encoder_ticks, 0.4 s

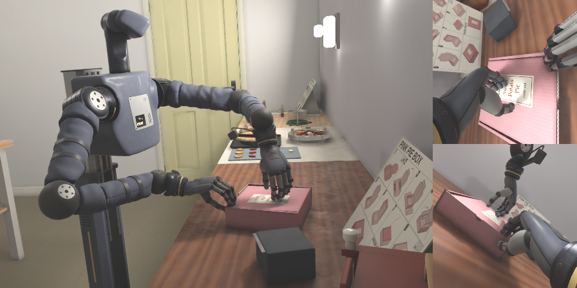R joints 24 53 -72 130 -40 -58 87, 462 -123 863, 63 16 -76, 74 19 65, 18, tips 15 30 125, 21 63 125, 4 64 125, -12 63 121, -27 66 110. L joints 81 11 -90 76 74 -63 12, 576 -46 886, -9 22 -97, -59 77 23, 46, tips 15 -16 125, 19 -77 125, 4 -78 125, -12 -78 122, -28 -80 109. Torso joints 676. Base. Camera 872 -1203 1298, -36 91 -21, 93 36 -7
2321,2654,1233,3528,1595,1392,3043,18,15,30,125,21,63,125,4,64,125,-12,63,121,-27,66,110,2971,2179,1020,2907,2888,1326,2190,46,15,-16,125,19,-77,125,4,-78,125,-12,-78,122,-28,-80,109,676,0,0,2048

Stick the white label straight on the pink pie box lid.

2324,2654,1234,3529,1607,1391,3039,16,15,31,125,22,63,125,4,61,125,-12,63,121,-27,66,110,2978,2207,992,3059,2840,1307,2328,49,15,-16,124,21,-83,125,3,-78,125,-12,-78,122,-28,-80,109,674,0,0,2048
